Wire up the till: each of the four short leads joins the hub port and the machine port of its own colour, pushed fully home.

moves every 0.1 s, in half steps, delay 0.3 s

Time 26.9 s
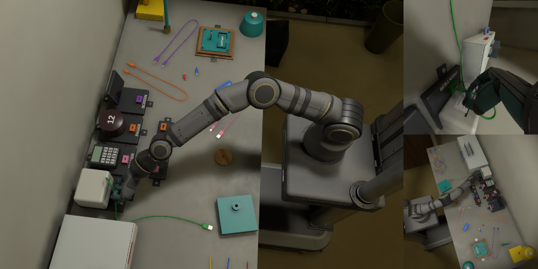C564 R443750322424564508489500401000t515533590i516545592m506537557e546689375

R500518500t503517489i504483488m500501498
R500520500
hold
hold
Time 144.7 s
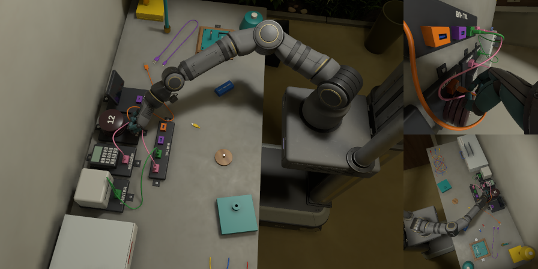C564 R449750379424564508489500401000t515530590i516546592m505536562e556698428

Rt503517490i504484488m500500497
Rt503517489i504483487
R500502502m500500497
R500506502
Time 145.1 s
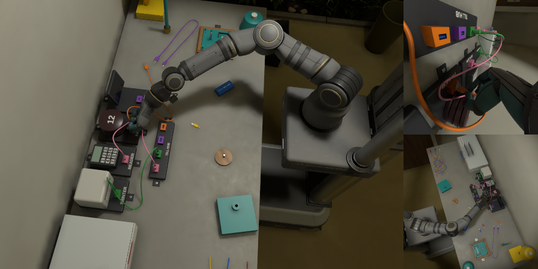C564 R449750379424564508489500401000t515531590i516544592m505536562e556698428

R500508502m500500497
R500512500
R500516500m500500497
R500518500
R500520502
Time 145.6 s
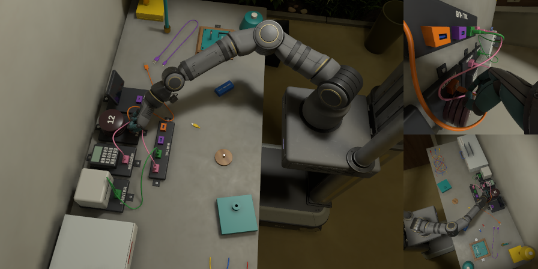C564 R449750379424564508489500401000t515532590i516544592m505536558e556698428

R498522502m500501498
R498524504
R500524502
R500526502
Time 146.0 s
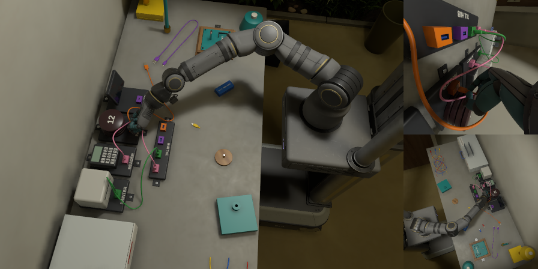C564 R449751379423564508489500401000t514533589i516544592m505536555e556699428

hold
hold
hold
hold
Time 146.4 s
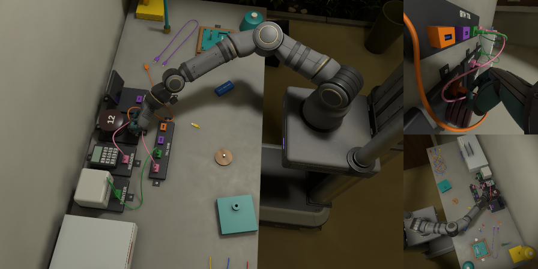C564 R449751379423564508489500401000t514532589i516544592m505537553e556699428

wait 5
R498512502t503514492i504485490
R498502502500500500500t501505497i501495495m500500503
R498500502t500494501i499507499m500499504
R500496502t500490503i498511500m500499508
R512478503t501489503i499512501
R529456506500502500500t501494501i499509501
R544432528500512494500t500498499i499503500m500501503
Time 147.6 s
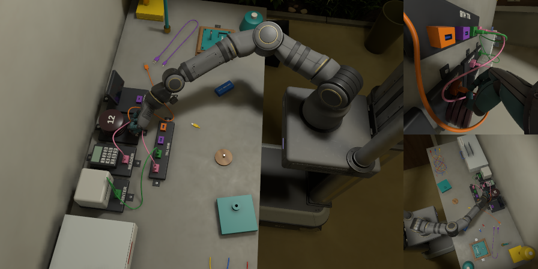C564 R449752379424564508489499401000t514532588i516546590m505537555e556699428

R553416558497524488500
R546418595496538478500t500501500i500498500m500500501
R532432624494548472500
R516454643490554471500i500499500
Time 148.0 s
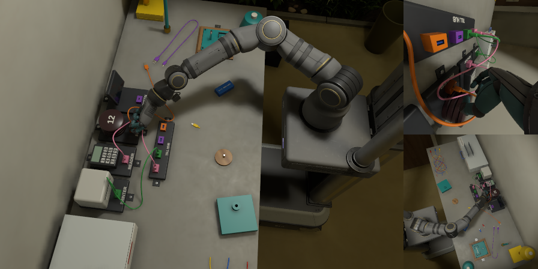C564 R452746380424564509487499401012t515522591i514557591m505536562e559693430

R505472654488558471500
R495494661486560471500
R487512660484560471500
R483534656482560471500
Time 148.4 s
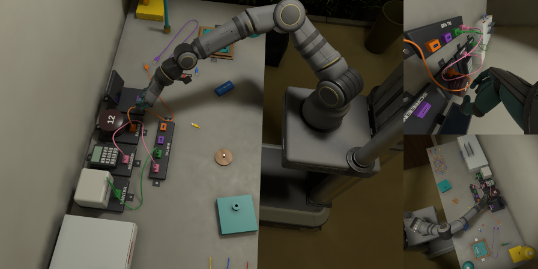C564 R458736397436573523466499406011t515523591i514556591m505537563e567677431

R482554648478562474500
R486574628476562476500
R491586605476558480500
R494588575481548484500
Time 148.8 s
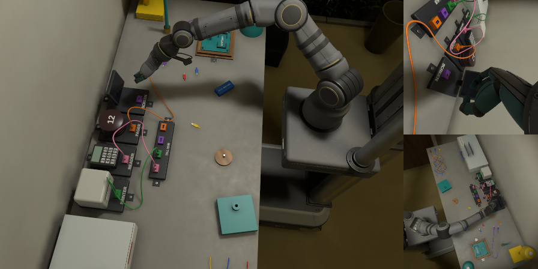C564 R457737422457584533438499421011t515523591i514556591m505536563e567676430

R496580547487534489500
R498556524494520495500
R499532510
hold
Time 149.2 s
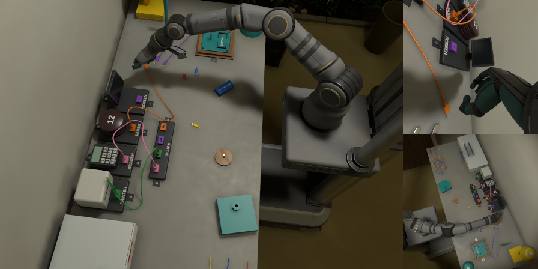C564 R456749440478592531417499444011t515523591i514556591m505536563e561685429

R500504500500502500500
hold
hold
hold
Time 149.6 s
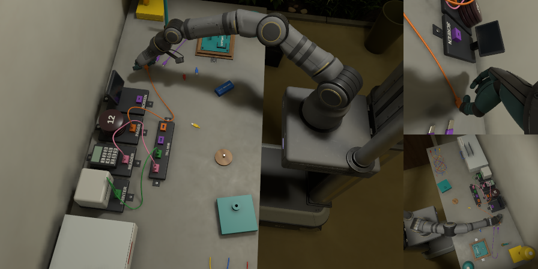C564 R456756443483594530412500452011t515523591i514556591m505536563e559689429

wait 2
R503508516500510500500
R504520528500520500500
R505530532500526500500
R502536528500526500500
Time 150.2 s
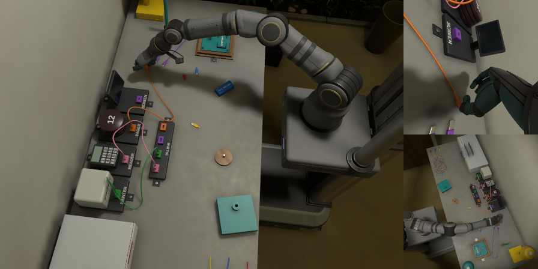C564 R456756443484594530412500452011t515523591i514556591m505536563e559689429

R501534518500520500500
R499530512
R500524504
R500516502
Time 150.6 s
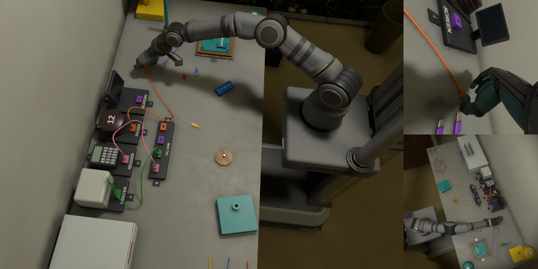C564 R456761447488594532407500464011t515523591i514556591m505536563e558690428

R500510500
hold
hold
hold
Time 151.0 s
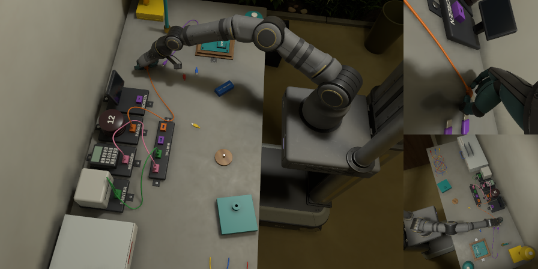C564 R456764448489594533406500467010t515523591i514556591m505536563e557692427

R500504500
Ri500500501
Rt500499500
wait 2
Rt500504500i500495501
hold
Rt500504500
Rt500503500i501495500
Rt500500499i500497499m500500499
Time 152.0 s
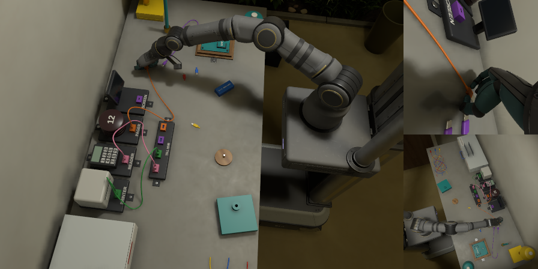C564 R456764448488594533406500467009t514524590i515554592m505536563e557692427

Rt501506497i502492496m500500498
Rt502512494i503488493m500500497
Rt502513493i503487493m500500497
Rt501514493i501486493m500500497
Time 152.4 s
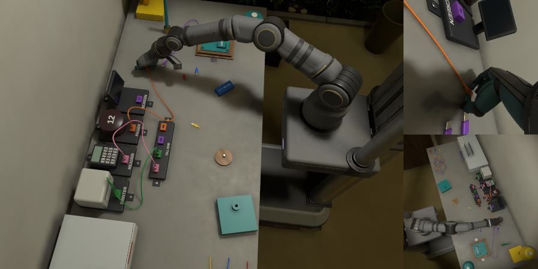C564 R456764448488594532405500467005t514526590i515551591m505536562e557692427

Rm500500497
hold
Ri502486492m500500497
hold
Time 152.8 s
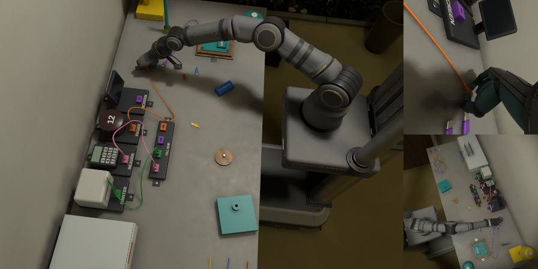C564 R456764448489594533406500467005t515526590i515550591m505537559e557692427

hold
R504484498m500500498
R508462497500502498500
R518434497500518500500
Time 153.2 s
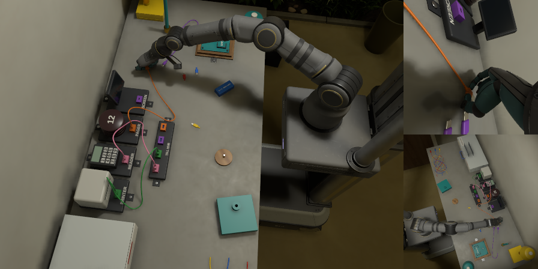C564 R456764448488594533405500467004t515527590i516550591m505537556e557692427

R532416495500538500500t502511495i501490494m500501499
R552410494500556500500t502506497i500494497m500501499
R569412488500568500500m500501499
R590422475500574500500t501507497i500493497
